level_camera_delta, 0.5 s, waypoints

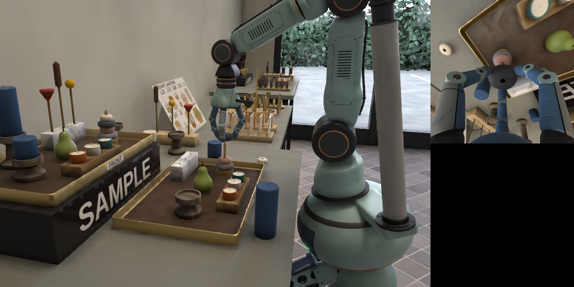R 34 293 1056, 0 100 1, -96 0 -29, 45, tips 0 -30 146, 28 16 146, -26 15 146. Base. Camera 428, 0 29 96, 100 -1 0

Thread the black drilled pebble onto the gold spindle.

R499512501500500500485t500511496i487491495m513492495
